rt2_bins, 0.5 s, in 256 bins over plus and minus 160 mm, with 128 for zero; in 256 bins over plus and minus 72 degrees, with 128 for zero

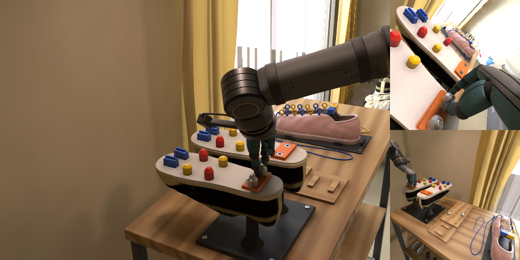R 482 184 180, 1 0 -100, 2 -100 0, 9, tips 14 24 104, 13 53 105, 6 37 52. Base. Camera 169 876 612, 50 -76 -42, -85 -53 -6

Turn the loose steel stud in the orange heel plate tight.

0 129 127 128 128 128 214 207 128 121 129 128 134 129 128 128 128 128 128 128
